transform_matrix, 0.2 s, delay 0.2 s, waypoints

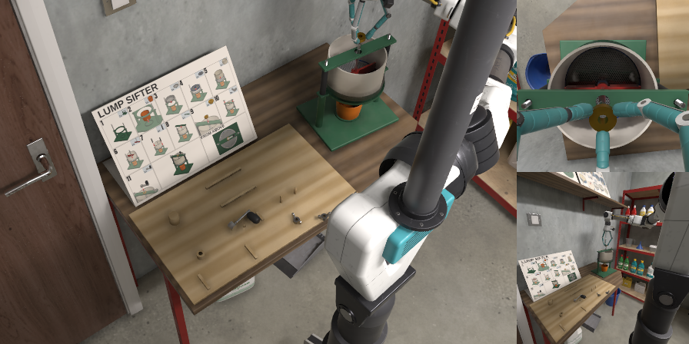R 539 -560 327, 0 0 -100, 67 74 0, 24, tips 0 -19 199, 16 9 199, -16 9 199. Base. Camera -273 545 1543, 44 -40 -81, -67 -74 0
matrix: -0.738 0.674 0.005 0.539 0.674 0.738 -0.003 -0.560 -0.005 0.001 -1.000 0.327; gripper: 0.024; thumb: 0.000 -0.019 0.199; index: 0.016 0.009 0.199; middle: -0.016 0.009 0.199
base: 0.000 0.000 0.000

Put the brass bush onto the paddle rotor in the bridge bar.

matrix: -0.738 0.675 -0.005 0.537 0.675 0.738 0.002 -0.561 0.005 -0.001 -1.000 0.323; gripper: 0.010; thumb: 0.000 -0.011 0.197; index: 0.006 0.003 0.195; middle: -0.006 0.003 0.195
base: 0.001 0.000 0.000
